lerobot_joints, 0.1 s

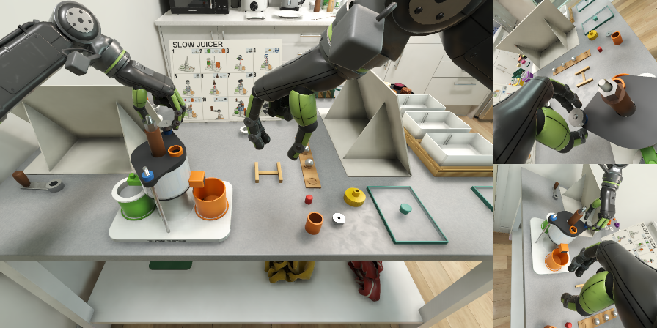R joints 101 36 -61 114 96 -85 28, 385 -44 1129, 0 0 -100, 58 82 0, 35, tips 15 22 125, 24 72 126, 7 72 125, -10 40 66, -22 39 60. L joints 96 36 -77 61 115 -83 -50, 580 187 1041, 0 0 -100, -22 97 0, 32, tips 14 -23 124, 24 -71 126, 6 -70 126, -10 -42 58, -21 -41 52. Torso joints 361. Base. Head 0 41. Camera 108 0 1337, 75 0 -66, 0 -100 0
{"right_j1.pos": 101.2, "right_j2.pos": 36.0, "right_j3.pos": -60.7, "right_j4.pos": 113.8, "right_j5.pos": 96.5, "right_j6.pos": -85.4, "right_j7.pos": 27.6, "right_grip.pos": 36, "right_thumb_x.pos": 14.9, "right_thumb_y.pos": 22.0, "right_thumb_z.pos": 124.7, "right_index_x.pos": 23.7, "right_index_y.pos": 71.6, "right_index_z.pos": 125.6, "right_middle_x.pos": 6.8, "right_middle_y.pos": 71.6, "right_middle_z.pos": 125.0, "right_ring_x.pos": -10.0, "right_ring_y.pos": 40.4, "right_ring_z.pos": 66.0, "right_little_x.pos": -21.6, "right_little_y.pos": 39.1, "right_little_z.pos": 59.5, "left_j1.pos": 96.2, "left_j2.pos": 36.4, "left_j3.pos": -76.8, "left_j4.pos": 61.1, "left_j5.pos": 114.9, "left_j6.pos": -83.1, "left_j7.pos": -49.6, "left_grip.pos": 34, "left_thumb_x.pos": 13.9, "left_thumb_y.pos": -23.1, "left_thumb_z.pos": 124.1, "left_index_x.pos": 23.8, "left_index_y.pos": -70.9, "left_index_z.pos": 125.9, "left_middle_x.pos": 6.2, "left_middle_y.pos": -70.1, "left_middle_z.pos": 125.7, "left_ring_x.pos": -9.9, "left_ring_y.pos": -41.9, "left_ring_z.pos": 57.9, "left_little_x.pos": -21.3, "left_little_y.pos": -41.3, "left_little_z.pos": 52.4, "t1.pos": 360.9, "forward.pos": 0.0, "left.pos": 0.0, "turn_left.pos": 0.0, "pan.pos": 0.0, "tilt.pos": 41.3}

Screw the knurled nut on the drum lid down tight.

{"right_j1.pos": 101.2, "right_j2.pos": 36.0, "right_j3.pos": -60.7, "right_j4.pos": 113.7, "right_j5.pos": 96.5, "right_j6.pos": -85.4, "right_j7.pos": 27.5, "right_grip.pos": 37, "right_thumb_x.pos": 15.0, "right_thumb_y.pos": 22.1, "right_thumb_z.pos": 124.7, "right_index_x.pos": 23.7, "right_index_y.pos": 72.0, "right_index_z.pos": 125.7, "right_middle_x.pos": 6.8, "right_middle_y.pos": 71.2, "right_middle_z.pos": 125.2, "right_ring_x.pos": -10.1, "right_ring_y.pos": 40.6, "right_ring_z.pos": 65.9, "right_little_x.pos": -21.3, "right_little_y.pos": 39.6, "right_little_z.pos": 59.1, "left_j1.pos": 97.4, "left_j2.pos": 42.1, "left_j3.pos": -79.5, "left_j4.pos": 74.1, "left_j5.pos": 106.5, "left_j6.pos": -72.4, "left_j7.pos": -25.1, "left_grip.pos": 42, "left_thumb_x.pos": 14.5, "left_thumb_y.pos": -20.8, "left_thumb_z.pos": 124.0, "left_index_x.pos": 23.7, "left_index_y.pos": -74.3, "left_index_z.pos": 125.4, "left_middle_x.pos": 6.1, "left_middle_y.pos": -76.3, "left_middle_z.pos": 124.7, "left_ring_x.pos": -9.9, "left_ring_y.pos": -41.0, "left_ring_z.pos": 61.7, "left_little_x.pos": -21.3, "left_little_y.pos": -41.3, "left_little_z.pos": 54.9, "t1.pos": 360.9, "forward.pos": 0.1, "left.pos": 0.1, "turn_left.pos": 0.0, "pan.pos": -0.1, "tilt.pos": 41.4}
